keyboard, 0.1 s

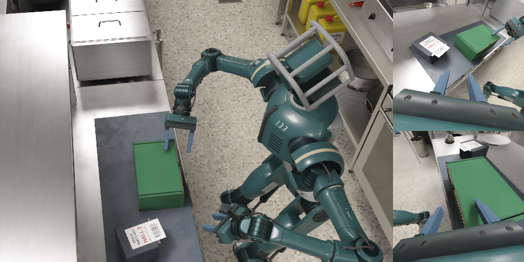R 8 1416 1195, -8 61 -78, -98 -18 -4, 74. L 117 1330 832, -59 64 49, 63 -1 77, 40. Base. Camera 1525, 4 74 67, 100 -5 0

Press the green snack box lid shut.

R> x1
